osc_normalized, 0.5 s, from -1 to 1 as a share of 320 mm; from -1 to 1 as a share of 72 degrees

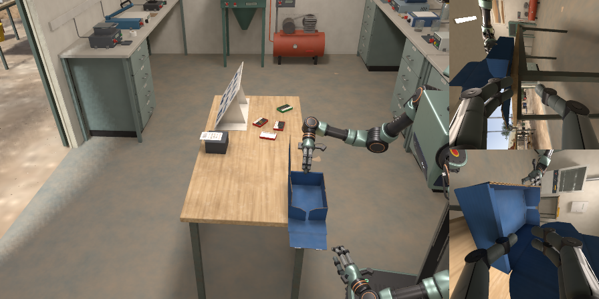R 515 -163 907, 1 90 -45, -2 45 90, 22, tips 0 -20 145, 12 20 147, -12 19 146. L 373 187 762, 47 -88 -7, -3 6 -100, 35, tips 0 27 145, 12 -26 146, -12 -26 147. Base. Camera 558 1242 1955, 19 -80 -56, -98 -21 -4

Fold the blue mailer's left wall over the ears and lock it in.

[0.001, 0.000, -0.001, 0.000, 0.000, 0.000, 0.21, 0.000, 0.000, -0.003, 0.000, 0.000, 0.000, 0.000, 0.000, 0.000, 0.143, 0.012, -0.042, -0.003, -0.002, 0.001, 0.44, 0.000, 0.000, 0.000, 0.000, 0.000, 0.000, 0.000, 0.000, 0.000, 0.000, 0.000, 0.000]
